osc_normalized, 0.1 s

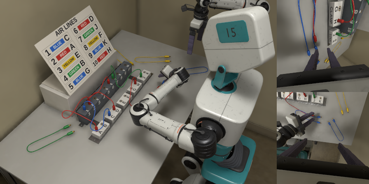R 306 -317 304, 0 0 -100, 0 -100 0, 128. L 425 -220 85, 55 -44 -71, 81 7 59, 35. Base. Camera -19 857 1173, 34 -60 -72, -87 -50 1

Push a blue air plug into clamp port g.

[0.000, 0.000, 0.000, 0.000, 0.000, 0.000, -1.00, -0.038, -0.037, -0.016, -0.145, 0.109, 0.094, 0.45, 0.000, 0.000, 0.000]
